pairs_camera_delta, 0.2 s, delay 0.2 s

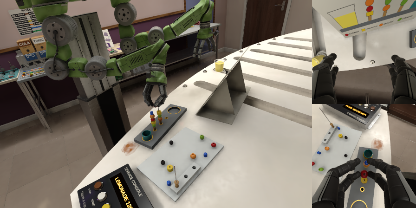R -10 -1 825, -11 99 4, -90 -11 42, 14, tips 19 -15 146, 18 15 146, -18 16 147, -18 -16 146. L 303 -317 1102, 14 84 52, -78 42 -47, 126, tips 18 74 147, 18 -74 147, -18 -74 147, -18 74 147. Base. Camera 595, -14 -84 -52

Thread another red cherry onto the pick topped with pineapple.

R: position x=+11 y=-6 z=+19 grip=+1 thumb thumb_x=+0 thumb_y=+0 thumb_z=+0 index index_x=+0 index_y=+0 index_z=+0 middle middle_x=+0 middle_y=-6 middle_z=-2 ring ring_x=+0 ring_y=+5 ring_z=-2 | L: position x=+1 y=+0 z=+0 | base forward=+0 left=+0 turn_left=+0.0
